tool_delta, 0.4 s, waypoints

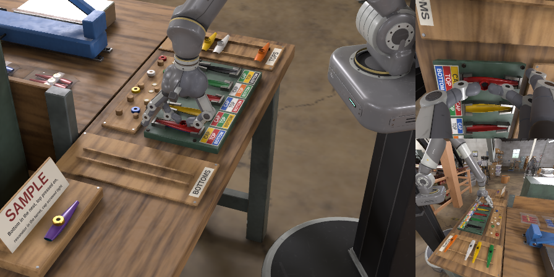R -55 954 1332, -6 100 1, -94 -6 35, 14, tips 0 -20 157, 30 95 176, 0 17 160, -30 108 171. Base. Camera 976, 0 60 80, 100 -1 0

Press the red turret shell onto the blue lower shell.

R500500500500500500504t500497500i500500500m500502500r500500500 B500500500
